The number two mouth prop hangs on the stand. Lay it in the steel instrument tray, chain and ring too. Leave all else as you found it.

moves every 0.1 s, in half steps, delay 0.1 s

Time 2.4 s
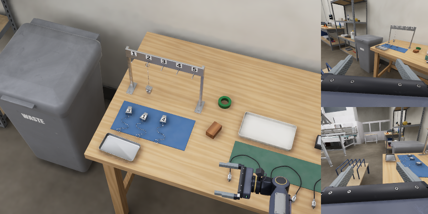C555 R548901446403507522522499598110e588869362 L480892343466507594594504534110e566878247

hold
R500498500 L500496500
R500490500e500492500 L500490500e500492500
R500480500e500480500 L500482500e500480500
R500474500e500470500 L500474500e500470500
R500466500e500464500 L500466500e500464500
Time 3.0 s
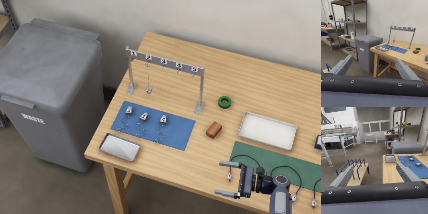C555 R548897446403507522522499598110e588865362 L480888343466507594594504534110e566875247

R500458500e500462500 L502458501e500462500
R500450500e499460496 L502450501e502460501
R500450500e499460496 L500450500e502460501
R502456501e500460500 L500456500e500460500
R502460501e502458501 L500460500e500460500
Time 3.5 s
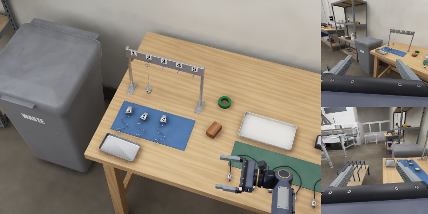C555 R549884446403507522522499598110e588854361 L480876343466507594594504534110e566864247

R499462502e502460501 L500460500e500460500
R499458502e500460500 L499456502e500458500
R500460500e500460500 L499460502e500460500
R500458500e500460500 L500460500e500460500
R500460500e500458500 L502460501e500460500
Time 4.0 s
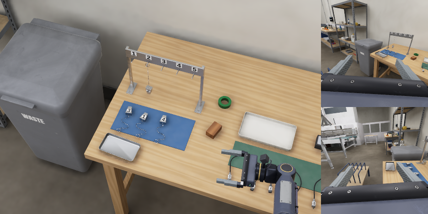C555 R548873446403507522522499598110e588843361 L480865343466507594594504534110e566853247

R500458500e500458500 L500458500e500460500
R500460500e500458500 L500458500e500458500
R500460500e500460500 L500458500e500460500
R502460501e500458500 L502458501e500460500
R502458501e500460500 L502458501e500460500
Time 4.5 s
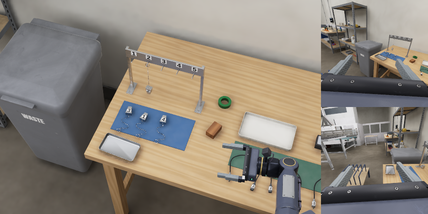C555 R549862446403507522522499598110e588832361 L480854343466507594594504534110e566841247

R500460500e500458500 L500460500e500458500
R500460500e500458500 L500460500e498458499
R499460502e500458500 L499460502e498458499
R499458502e500458500 L500458500e500458500
R500456500e500458500 L500458500e500458500
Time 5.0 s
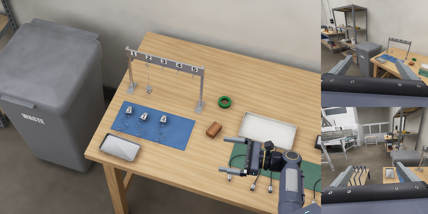C555 R548851446403507522522499598110e588821361 L480842343466507594594504534110e566830247

R500458500e500460500 L500458500e500458500
R500458500e500458500 L500458500e500458500
R500456500e500458500 L500456500e500458500
R500458500e500458500 L502458501e500458500
R500460500e499458502 L502460501e500458500
